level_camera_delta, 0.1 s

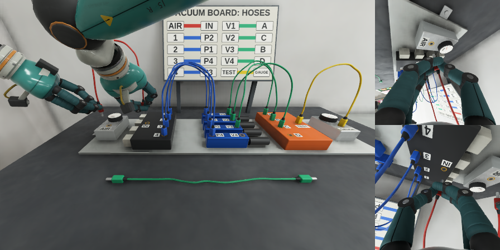R -128 135 369, 6 74 67, -94 26 -21, 0, tips 0 -7 144, 12 -2 142, -12 14 147. L -266 134 358, 47 72 51, -46 -29 84, 0, tips 0 9 144, 12 3 142, -12 -12 147. Base. Head 0 29. Camera 249, 0 48 88, 100 0 0

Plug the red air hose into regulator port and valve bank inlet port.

R502509509502501499500t500519490i500491495m500475488 L506510507502500499500t500490495i500503498m500518492 B500500500
